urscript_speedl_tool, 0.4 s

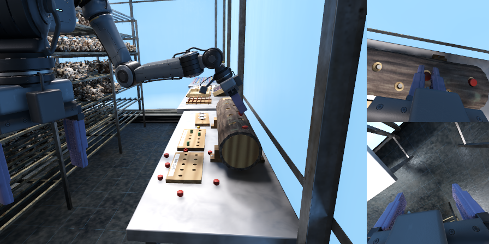R -194 149 292, 0 100 0, -50 0 -86, 94. L 206 197 844, 50 86 -6, -12 0 -99, 16. Base. Camera 381, -1 28 96, 100 4 0

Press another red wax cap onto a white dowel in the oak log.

speedl(in_tool([0.000, 0.000, 0.000, 0.00, 0.00, 0.00]), a=5) # right
rq_move(0) # right
speedl(in_tool([-0.020, 0.002, 0.039, 0.00, 0.00, 0.00]), a=5) # left
rq_move(255) # left
set_base([0.000, 0.000, 0.000])
